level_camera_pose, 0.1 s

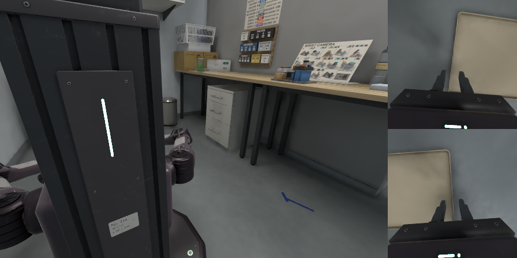R -251 773 1015, 0 100 0, 86 0 50, 32. L -731 776 731, 1 100 0, 86 -1 51, 32. Base. Camera 868, 1 37 93, 100 -2 0
R437693504500600500586500550032 L317694433501600500586499551032 B500500500

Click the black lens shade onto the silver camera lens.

R437694504500600500586500550032 L317694433501600500586500551032 B494468528
